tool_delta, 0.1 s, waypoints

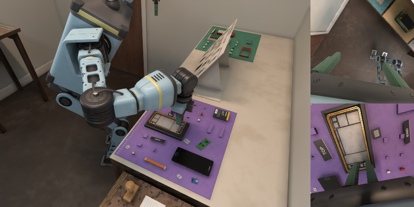R 105 639 591, 0 100 0, 45 0 89, 18. L 6 480 1451, 0 100 0, 1 0 -100, 110. Base. Camera 689, 0 68 74, 100 0 0

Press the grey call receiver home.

R500500500500500500500 L500500500 B500500500
